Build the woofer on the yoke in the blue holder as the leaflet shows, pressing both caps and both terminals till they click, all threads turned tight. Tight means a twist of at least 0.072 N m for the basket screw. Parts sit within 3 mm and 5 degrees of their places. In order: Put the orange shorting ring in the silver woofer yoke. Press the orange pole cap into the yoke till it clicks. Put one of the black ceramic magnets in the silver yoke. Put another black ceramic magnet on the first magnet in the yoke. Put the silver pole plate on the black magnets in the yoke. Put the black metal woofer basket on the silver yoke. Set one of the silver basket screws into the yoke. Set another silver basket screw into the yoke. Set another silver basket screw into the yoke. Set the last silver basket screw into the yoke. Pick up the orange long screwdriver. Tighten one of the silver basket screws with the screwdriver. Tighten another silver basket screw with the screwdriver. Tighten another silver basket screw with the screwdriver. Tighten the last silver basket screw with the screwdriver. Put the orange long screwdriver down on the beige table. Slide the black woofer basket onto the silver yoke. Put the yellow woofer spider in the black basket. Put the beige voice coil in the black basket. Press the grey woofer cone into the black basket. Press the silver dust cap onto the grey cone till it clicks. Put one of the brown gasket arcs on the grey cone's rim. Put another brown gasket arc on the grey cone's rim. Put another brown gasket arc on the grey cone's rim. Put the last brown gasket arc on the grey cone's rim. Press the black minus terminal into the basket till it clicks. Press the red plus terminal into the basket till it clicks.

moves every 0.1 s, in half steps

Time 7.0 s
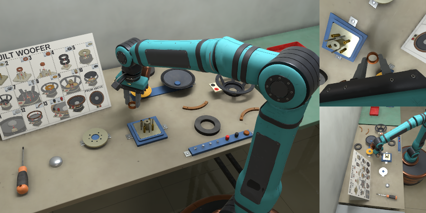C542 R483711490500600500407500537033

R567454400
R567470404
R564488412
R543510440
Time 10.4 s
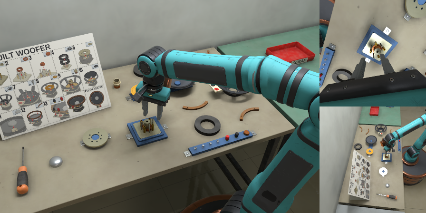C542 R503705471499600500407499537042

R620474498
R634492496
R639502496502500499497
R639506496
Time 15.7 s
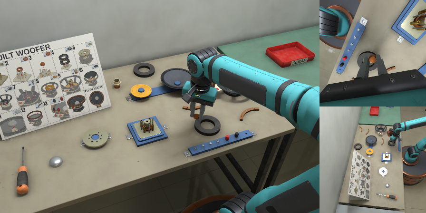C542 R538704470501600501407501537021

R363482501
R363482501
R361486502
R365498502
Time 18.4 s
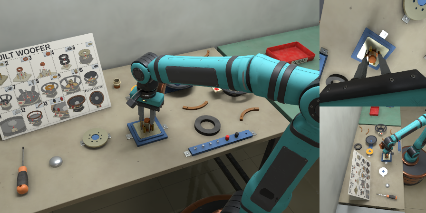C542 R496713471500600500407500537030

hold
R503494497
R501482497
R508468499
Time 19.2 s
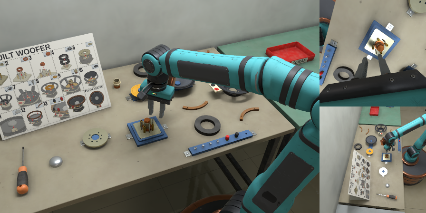C542 R507706473500600500407500537030

R635508519
R637514520502500499540
R637518520502500499536
R636526521501500497527
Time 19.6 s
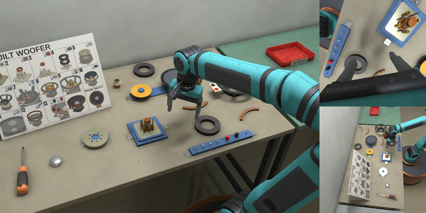C542 R532708476498600500407499537098

R626538519
R612548516
R577552510
R541546505
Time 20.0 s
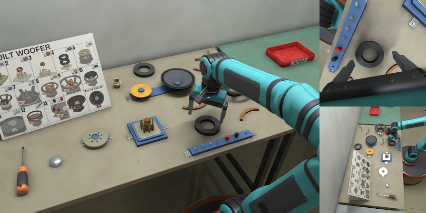C542 R553716479499600499407499537110

R513528501
hold
R502502499
hold
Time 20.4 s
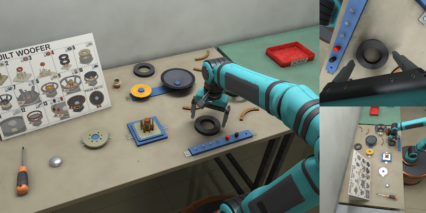C542 R554720480500600500407500537110

hold
R499510498
R499520498
R501528497
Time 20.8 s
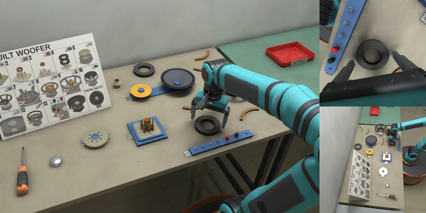C542 R554722480500600500407500537110

R501528497
R501520497
R501508497500500500460
R501500497500500500460
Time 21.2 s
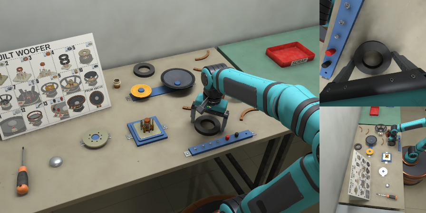C542 R554726480500600500407500537098

R501498497502500499460
R499498498502500499490
R499496498500500500490
R497482499500500500490
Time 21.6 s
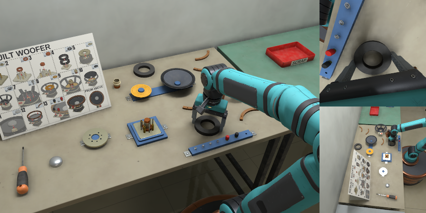C542 R554726479500600500407500537098

R490464497
R460444492
R426432487
R396434483
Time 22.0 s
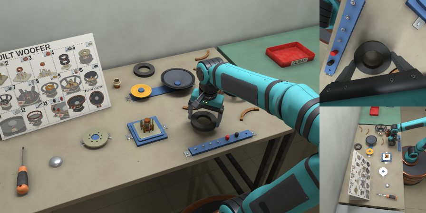C542 R550720479501600500407500537098

R380442481499500503500
R371450480
R369452479
R368456478
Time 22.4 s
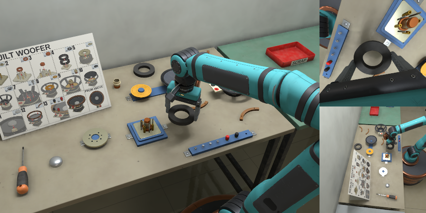C542 R525708475501600501407500537098

R368462478
R371478479
R381498479
R419518485
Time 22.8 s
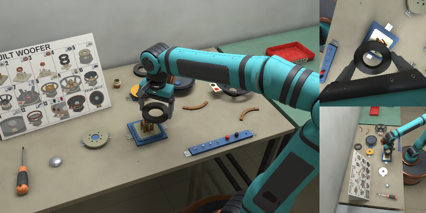C542 R502704472500600500407500537098

R459528490
R490522496
hold
hold
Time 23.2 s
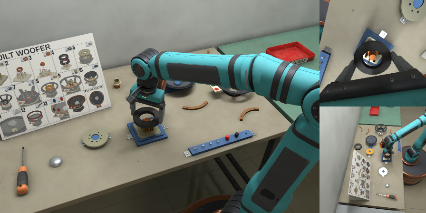C542 R496709471500600500407500537098

hold
R500508500
R501520502
R503532501
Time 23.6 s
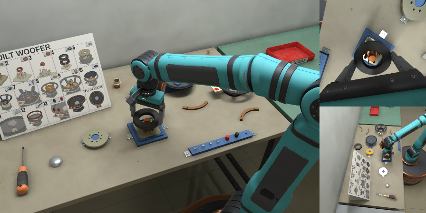C542 R496712471500600500407500537098

R502536499
R501538497
R499536498
R502526499
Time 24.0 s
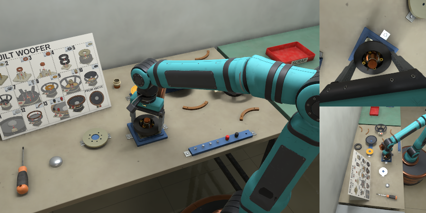C542 R496718471500600500407500537098

R502516499
R502506499
hold
hold
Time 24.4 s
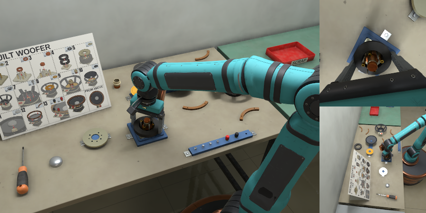C542 R496721471500600500407500537098

R501498497500500500512
hold
hold
R502498499
R502496499
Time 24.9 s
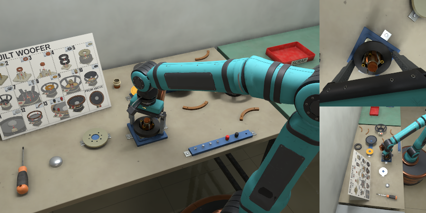C542 R496721471500600500407500537110

R502482499
R501466504
R498450533500506500500
R497446568500512500500
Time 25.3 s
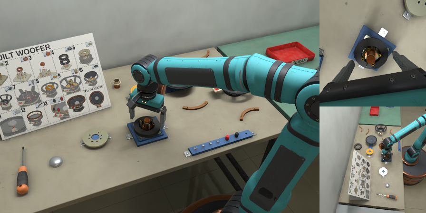C542 R496715474500600500408500539110

R493456604500516500500
R492472626500518500500
R492486637502520499500
R490494640502522499500
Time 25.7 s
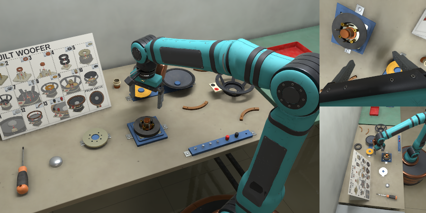C542 R494710498500600500413500550110

R490496640502522499500
R491498641502522499500
R492498641502522499500
R493498639503522500500
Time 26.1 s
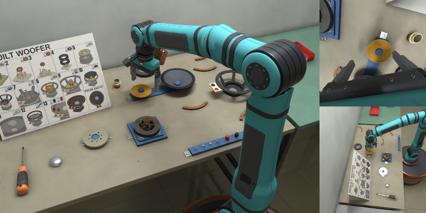C542 R493710521500600500420501560110

R493498640503522500500
R493498640503522500500
R493502641500522500500
R491508640500520500500
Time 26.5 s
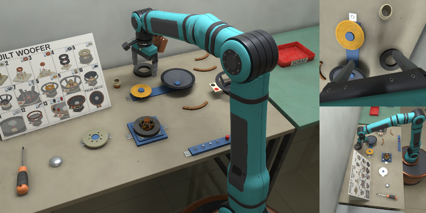C542 R491710550500600500431500572110

R492524630500520500500
R493540613503518500500
R496548574503512500500
R499544536
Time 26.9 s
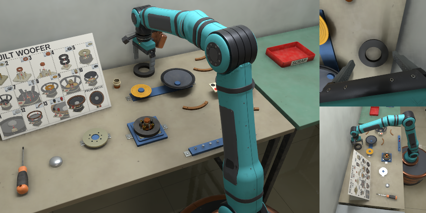C542 R489717569500600500438501579110

R501526508
hold
hold
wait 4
R504496498
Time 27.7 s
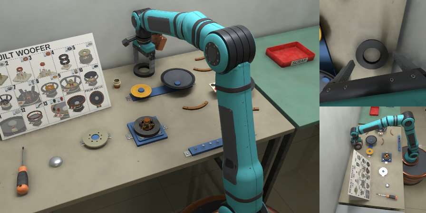C542 R489720569500600500438500579110

hold
hold
hold
R500508497
R501520496
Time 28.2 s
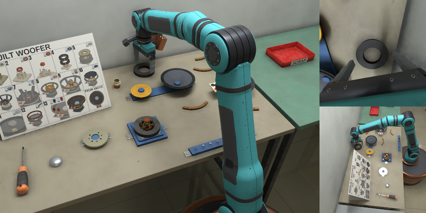C542 R489720569500600500438500579110

R501530496
R502528497
R502518497
R501506498500500500460
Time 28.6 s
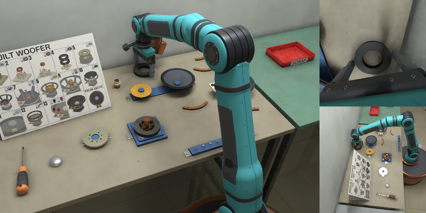C542 R489726569500600500438500579110

R501498498500500500460
R501496498500500500460
R501496498499500502490
R501494498499500502490
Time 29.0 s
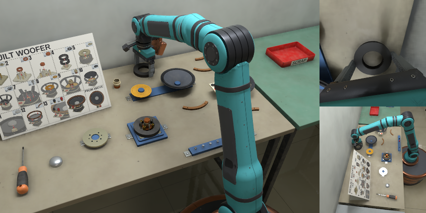C542 R489726569500600500438500579099

R502480497500500500490
R503462490
R505442458
R508432422
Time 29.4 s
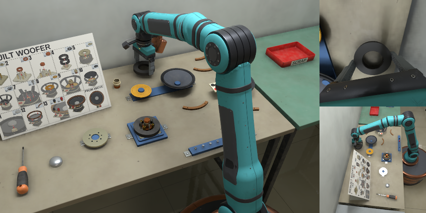C542 R490721566500600500438500579100

R509438388
R510448371
R510462363
R511466363
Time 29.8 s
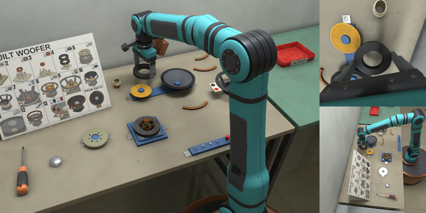C542 R491712544500600501438500579100

R512468362
R512470362
R513470360
R512470362
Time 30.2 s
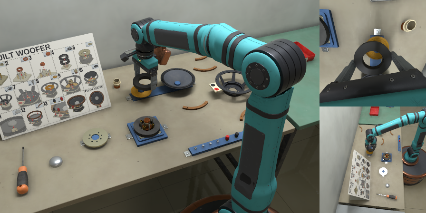C542 R493707519500600501438500579100

R510470361
R510470361
R511474359
R512480362
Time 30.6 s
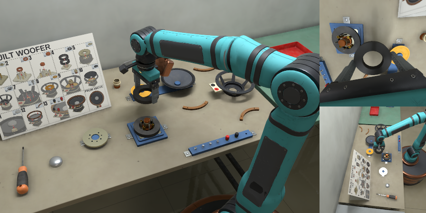C542 R494703496500600501438500579100

R511498369
R510518383
R506534421
R504538460
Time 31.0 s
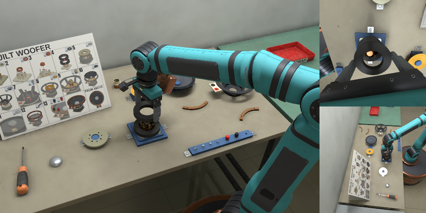C542 R496704473500600501438500579100

R501526488
hold
R501498498
hold
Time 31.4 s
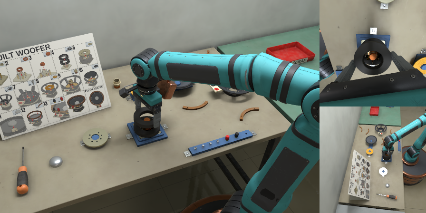C542 R496709471500600500438500579100

hold
R500508500
R498520499
R500532497
R501534498
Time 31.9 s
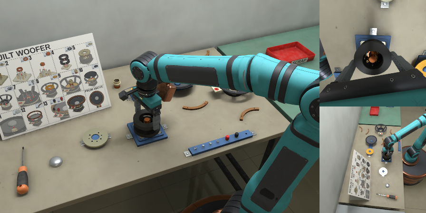C542 R496712471500600500438500579100

R501528498
R501518498
hold
hold
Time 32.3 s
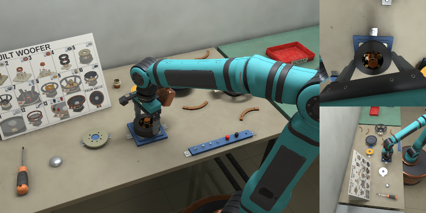C542 R496717470500600500438500579100

hold
R503498500500500500510
hold
hold
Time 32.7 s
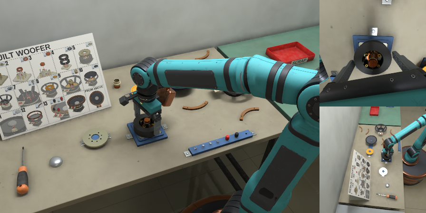C542 R496717471500600500438500579110

hold
R501490498
R501476498
R481462492
R446458485
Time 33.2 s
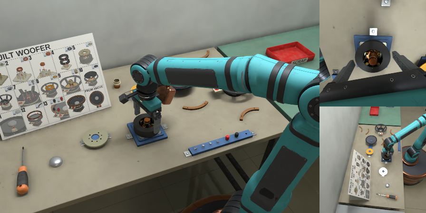C542 R495714470500600500438500579110

R407468476
R381482470
R369496466
R365506465
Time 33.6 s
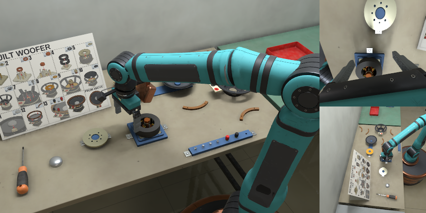C542 R475710466501600500438500579110

R369518466500500503495
R378532468
R406540474
R443544486
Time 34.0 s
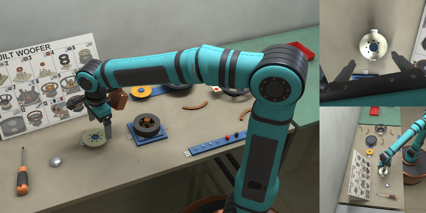C542 R453715460501600501438500579105

R478534493499500502500
R495518496
hold
hold
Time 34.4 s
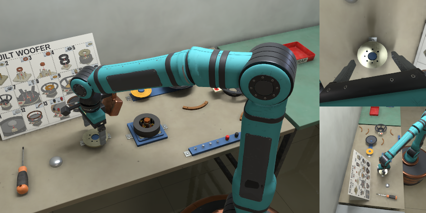C542 R450720459500600500438500579105

hold
R503506500
R501514498
R501522498
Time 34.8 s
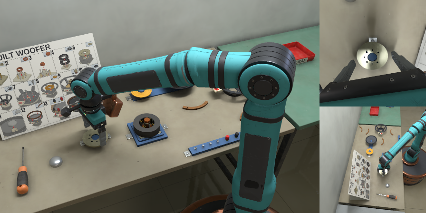C542 R450721459500600500438500579105

R502520497
R502512497
R501502498500502500460
R501498498500502500460
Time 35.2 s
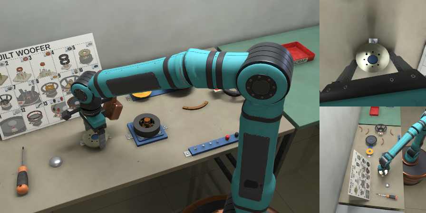C542 R450724459500600500439500579089

R501498498500500500460
R503498500500500500490
R503494500500500500490
R503480500500500500490
R507462501
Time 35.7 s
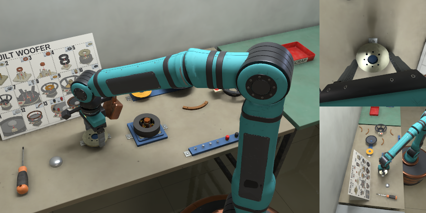C542 R450723459500600500439500579088

R534442506
R567432514
R603432524
R624440530
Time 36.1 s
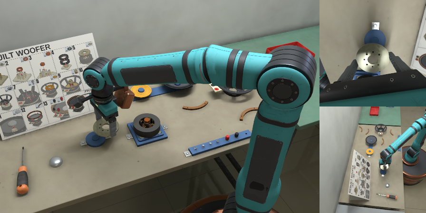C542 R463711462500600500439500579088

R634452533500500500500
R637462533
R637476533
R626490530
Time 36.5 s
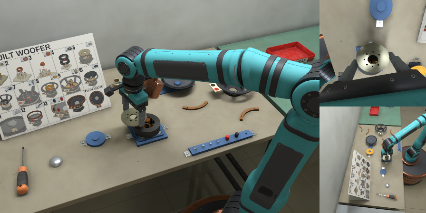C542 R487706468499600499439500579088

R590514521
R550528511
R518526503
hold
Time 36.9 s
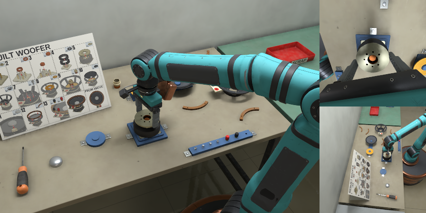C542 R496710471500600500439500579088

hold
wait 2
R501500498
R501506498
R501510498
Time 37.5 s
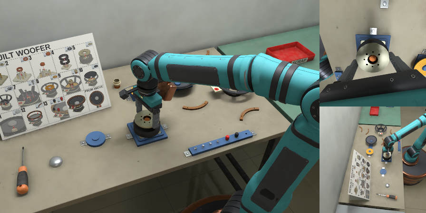C542 R496711471500600500439500579088

R501510498
R501510498
R501510498
R501510498
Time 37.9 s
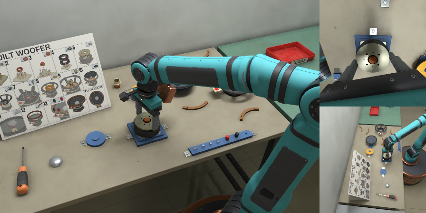C542 R496713471500600500439500579088

hold
hold
hold
hold
R501498498500500500511
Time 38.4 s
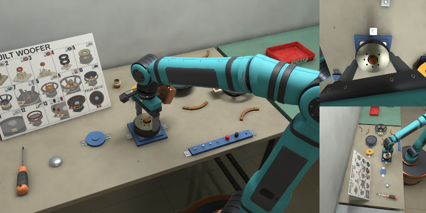C542 R496714471500600500439500579089

hold
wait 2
R501496498
R501482498
R506464502
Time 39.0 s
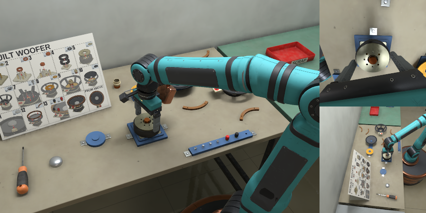C542 R496713470500600500439500579099

R523444516
R545436533502504501500
R577444554502506501500
R602462571500508500500
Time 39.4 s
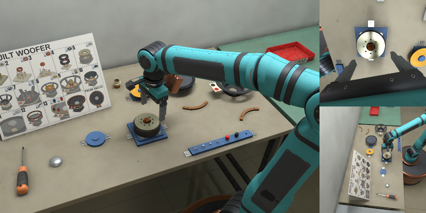C542 R503703476499600500440499580099

R616480582500510500500
R621490586501510498500
R621494585501510498500
R621496585502510497500
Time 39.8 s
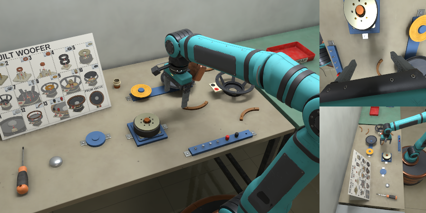C542 R525701491499600499445500584099

R621494585502510497500
R622494584502510497500
R623494587501510498500
R623496587501510498500
